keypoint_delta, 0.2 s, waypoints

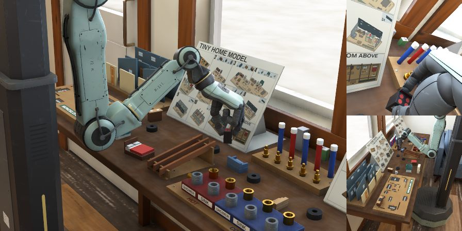R 180 648 1579, 4 100 -2, 98 -4 -19, 10, tips 20 35 149, 22 75 150, 8 54 76, -14 51 68. Base. Camera 721, 1 36 93, 100 -2 0

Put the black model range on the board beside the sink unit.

R472498544507500499488501506t501511497i501490497m500500501r500499501 B500500500
